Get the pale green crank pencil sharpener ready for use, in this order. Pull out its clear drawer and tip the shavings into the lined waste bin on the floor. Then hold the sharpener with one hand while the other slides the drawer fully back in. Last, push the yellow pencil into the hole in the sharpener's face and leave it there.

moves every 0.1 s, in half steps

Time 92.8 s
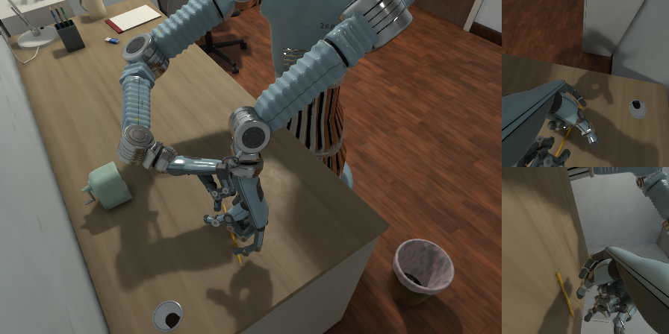C550 R474671365519574436596499528027t517567626i525611627m507611627r491563572l480560563e422626452 L475664340418557493445426539047t516460627i516362627m507431582r491437572l480439563e548577395

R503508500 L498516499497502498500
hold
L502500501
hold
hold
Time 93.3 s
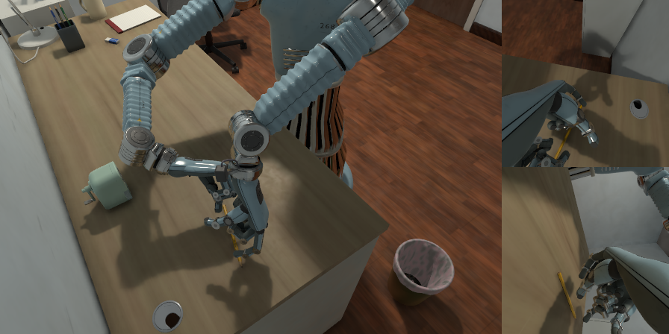C550 R474672365519574436596500528027t517567626i525611627m507611627r491563572l480560563e423626452 L475666339419558492445427540047t516460627i516362627m507431582r491437572l480439563e547579396

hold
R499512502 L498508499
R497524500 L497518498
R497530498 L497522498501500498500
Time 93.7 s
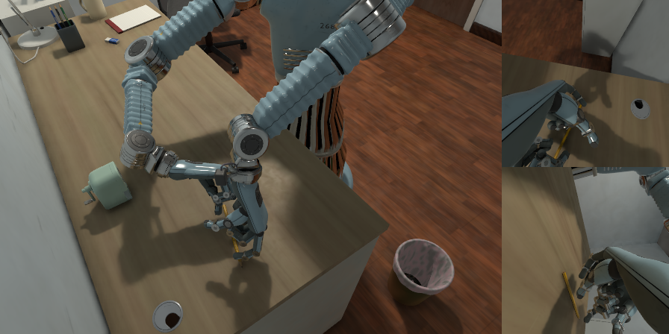C550 R474675365519574436596500528027t517567626i525611627m507611627r491563572l480560563e423627452 L475668339419558492444427540047t516460627i516362627m507431582r491437572l480439563e546581396

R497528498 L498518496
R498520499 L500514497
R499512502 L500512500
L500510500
